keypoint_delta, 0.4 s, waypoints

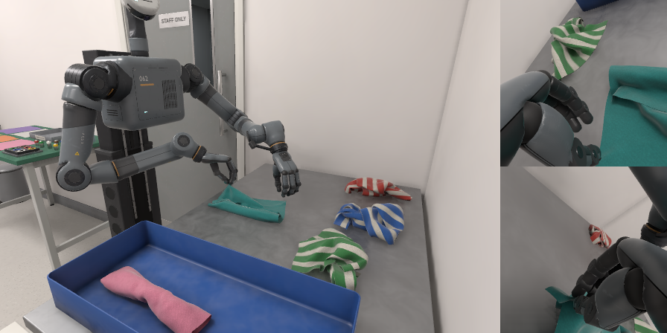R -83 390 971, 37 92 -14, 90 -31 31, 0, tips 17 45 121, 24 56 124, 6 54 123, -13 51 121. L 114 396 893, 0 100 -1, -42 1 91, 27, tips 17 -25 123, 25 -68 124, 6 -68 125, -15 -69 121. Base. Camera 1260, 0 32 95, 100 0 0

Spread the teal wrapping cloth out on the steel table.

R502500499495502499503499502t503517492i499486494m500496497r500500500 L497514509495501505509499491t500504500i500496500m500496500r500496500 B500500500
